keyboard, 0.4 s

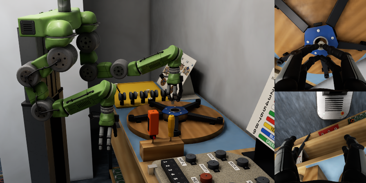R -143 730 1451, 0 100 0, 15 0 99, 126, tips 18 -74 147, 18 74 147, -18 74 147, -18 -74 147. L 204 640 1780, 5 100 -3, 56 0 83, 8, tips 18 13 145, 18 -11 145, -18 -6 146, -18 5 147. Base. Camera 782, 0 32 95, 100 1 0

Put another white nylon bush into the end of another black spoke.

L> d5 f5 s111 x8
